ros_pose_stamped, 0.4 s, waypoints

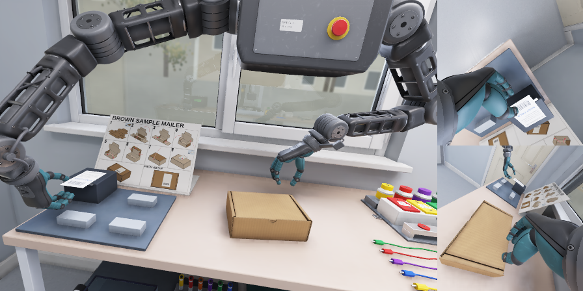R 14 -46 959, 0 0 -100, 3 100 0, 31, tips 15 24 124, 21 70 125, 4 70 125, -12 70 121. L -140 625 920, 96 1 -29, 29 0 96, 30, tips 15 -24 124, 21 -69 125, 4 -69 125, -12 -70 121. Base. Camera -611 145 1230, 96 7 -27, 10 -99 9
right_pose: {position: {x: 0.0136, y: -0.0455, z: 0.9587}, orientation: {x: 0.013, y: 1.000, z: 0.002, w: 0.000}}
right_gripper: {position: 0.0311}
right_thumb: {thumb_x: 0.0152, thumb_y: 0.0236, thumb_z: 0.1244}
right_index: {index_x: 0.0210, index_y: 0.0699, index_z: 0.1254}
right_middle: {middle_x: 0.0041, middle_y: 0.0696, middle_z: 0.1251}
right_ring: {ring_x: -0.0121, ring_y: 0.0703, ring_z: 0.1212}
left_pose: {position: {x: -0.1396, y: 0.6252, z: 0.9196}, orientation: {x: 0.568, y: 0.569, z: 0.423, w: 0.417}}
left_gripper: {position: 0.0297}
left_thumb: {thumb_x: 0.0151, thumb_y: -0.0245, thumb_z: 0.1240}
left_index: {index_x: 0.0211, index_y: -0.0690, index_z: 0.1251}
left_middle: {middle_x: 0.0042, middle_y: -0.0694, middle_z: 0.1252}
left_ring: {ring_x: -0.0122, ring_y: -0.0700, ring_z: 0.1213}
base: {forward: 0.0000, left: 0.0000, turn_left: 0.000}

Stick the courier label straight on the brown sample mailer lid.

right_pose: {position: {x: 0.0136, y: -0.0455, z: 0.9487}, orientation: {x: 0.013, y: 1.000, z: 0.002, w: 0.000}}
right_gripper: {position: 0.0313}
right_thumb: {thumb_x: 0.0153, thumb_y: 0.0233, thumb_z: 0.1244}
right_index: {index_x: 0.0209, index_y: 0.0697, index_z: 0.1256}
right_middle: {middle_x: 0.0040, middle_y: 0.0703, middle_z: 0.1247}
right_ring: {ring_x: -0.0122, ring_y: 0.0703, ring_z: 0.1212}
left_pose: {position: {x: -0.1396, y: 0.6252, z: 0.9096}, orientation: {x: 0.569, y: 0.569, z: 0.422, w: 0.417}}
left_gripper: {position: 0.0300}
left_thumb: {thumb_x: 0.0150, thumb_y: -0.0243, thumb_z: 0.1240}
left_index: {index_x: 0.0212, index_y: -0.0685, index_z: 0.1251}
left_middle: {middle_x: 0.0043, middle_y: -0.0697, middle_z: 0.1251}
